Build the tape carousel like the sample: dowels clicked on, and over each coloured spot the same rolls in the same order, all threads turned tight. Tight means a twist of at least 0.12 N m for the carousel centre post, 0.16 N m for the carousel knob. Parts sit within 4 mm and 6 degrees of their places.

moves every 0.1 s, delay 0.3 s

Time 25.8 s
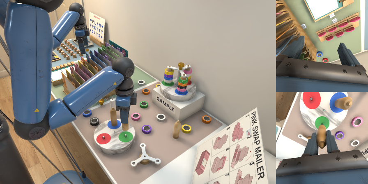C536 R488646405500600500509500600026e424608360 L420636548504600508497492600094e382606477

hold
hold
hold
R501508502
R501516502
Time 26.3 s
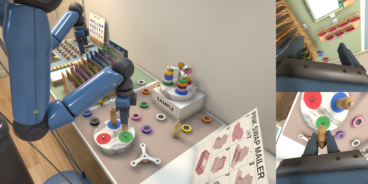C536 R487646403500600500509500600026e424608359 L420635547504600508497492600094e382606477

R500517501
R500515501
R500509501
hold
hold
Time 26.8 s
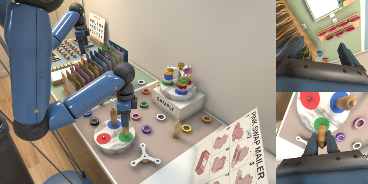C536 R487653405500600500509500600026e423608359 L420635547504600508497492600094e382606477

hold
R499501499
R498502498
R499504498
R500506499
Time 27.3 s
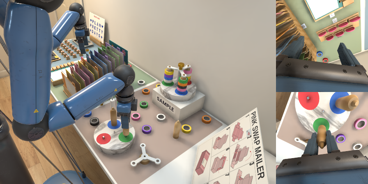C536 R487654405500600500509500600026e423608359 L420635547504600508497492600094e382606477

R500507500
R500508500
R499509500
R500511500
R500513500
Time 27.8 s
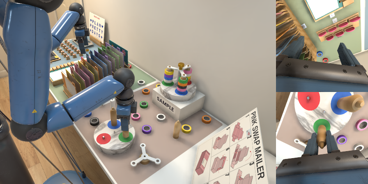C536 R487657404500600500509500600026e422607358 L420635547504600508497492600094e382606477

R500514500
R500513500
hold
R500509500
R500505500
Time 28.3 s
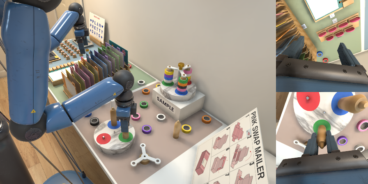C536 R487658404500600500509500600026e423607358 L419635547504600508497492600094e382606477

R500501500
R500499500
R500498500
hold
hold
R500499500500500500517
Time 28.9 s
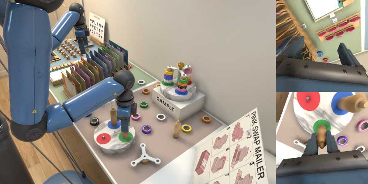C536 R487658404500600500509500600026e422608358 L420635547504600508497492600094e382606477

hold
R500500500
hold
hold
hold
hold
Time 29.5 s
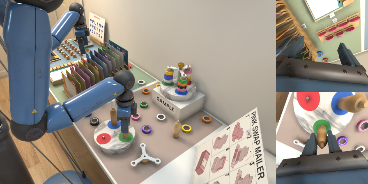C536 R487658404500600500509500600043e422607358 L420635547504600508497492600094e382606477

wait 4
R499500499
hold
hold
hold
R500485500
R502471501
R507473501500497500500
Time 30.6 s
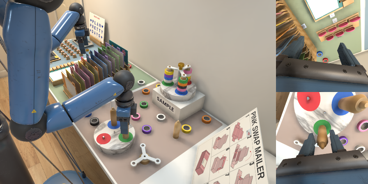C536 R487658404500600500509500600043e422607358 L420635547504600508497492600094e382606477

R515482502500494500504
R528491505500489500500
R540498507500484500506
R545500507500482500500
R546500507500482500508
